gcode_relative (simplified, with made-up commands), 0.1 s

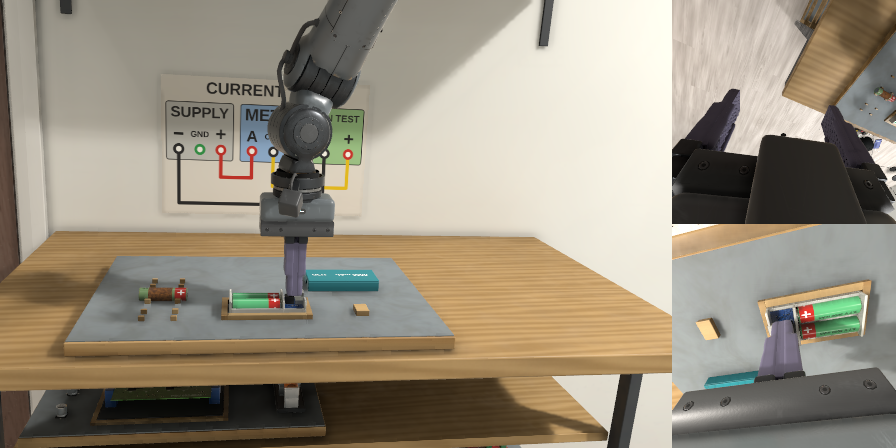R 254 -498 860, 0 0 -100, 26 96 0, 0. L 391 -34 1080, 0 0 -100, 0 -100 0, 94. Base. Camera -493 -211 1145, 88 -41 -24, -41 -91 6

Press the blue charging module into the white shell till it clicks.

T1 G91 G1 X0.0 Y0.0 Z0.0 A0.0 B0.0 C0.0 S0.4
